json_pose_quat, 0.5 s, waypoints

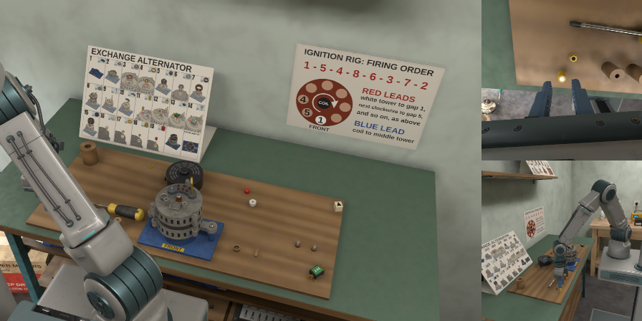R 357 365 71, 0 0 -100, 18 -98 0, 28. Base. Camera -416 -314 1087, 73 17 -67, 26 -96 4
{"arm": {"position": [0.357, 0.365, 0.071], "rotation": [0.002, 0.996, 0.089, -0.001], "gripper": 0.028}, "base": [0.000, 0.000, 0.000]}

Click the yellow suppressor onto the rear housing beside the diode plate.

{"arm": {"position": [0.358, 0.365, 0.034], "rotation": [0.001, 0.996, 0.089, 0.000]}}
